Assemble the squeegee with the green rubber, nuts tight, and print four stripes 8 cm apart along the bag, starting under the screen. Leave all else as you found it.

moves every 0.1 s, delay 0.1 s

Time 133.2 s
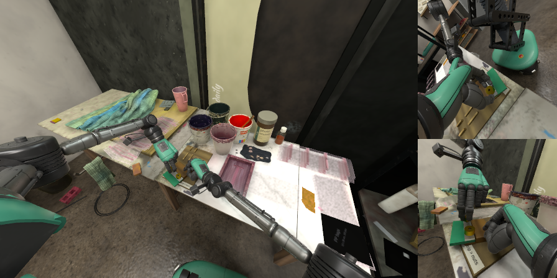C544 R467643346434570528482449584000t521544580i517551625m506544575r490540566l478538560e555597252 L445637347500600501418499557030t514474624i524430625m507429625r490458557l478460552e399558294

L500499499499442498500t501503500i499499500m500499500r500501504
L500499499499443498500r500501507l500500503
L501499499499449498500r500501505l500499503
L501499499499454499500r500502503
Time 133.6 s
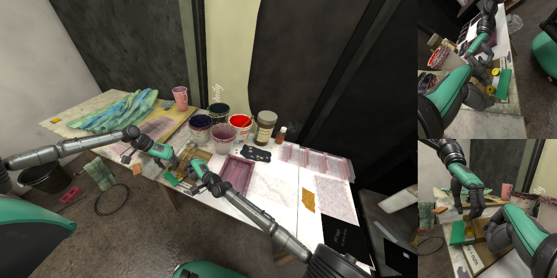C544 R467643346434570528482449584000t521544580i517551625m506544575r490540566l478538560e555597252 L445637347499600500402499482034t515477624i523429625m507428625r490459564l478461557e386552281

L501499499499459499500r500500502l501500502
Ri499501499 L502499500500466498500
L502500500500472498500
L502500500499474499500l500500501
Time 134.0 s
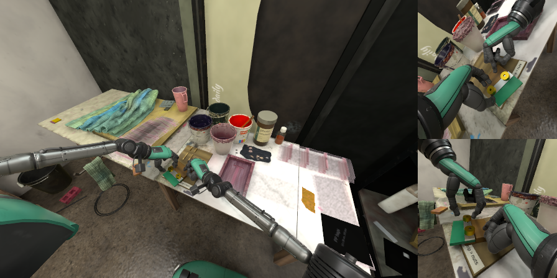C544 R467643346434570528482449584000t521544580i517551625m506544575r490540566l478538560e555597252 L445637346500600500423500436034t515477624i523429625m507428625r490460566l479461559e381547275

L502500499498473499500
L501500500499472499500
L501500501499470500500
Ri499500499 L501501501499469500500
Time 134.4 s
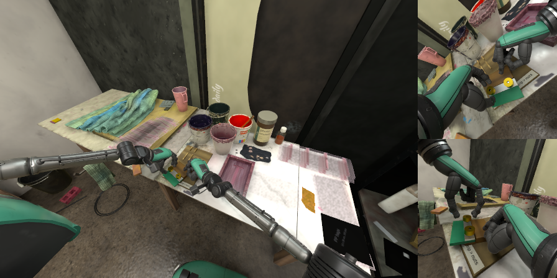C544 R467643346434570528482449584000t521544580i517551625m506544575r490540566l478538560e555597252 L446637346500600500449500414034t515477624i523429625m507428625r490460566l479461559e381547274

L501501502499465500500
L500501502499456500500e509522507
L501500503499447500500
L500501502499443500500
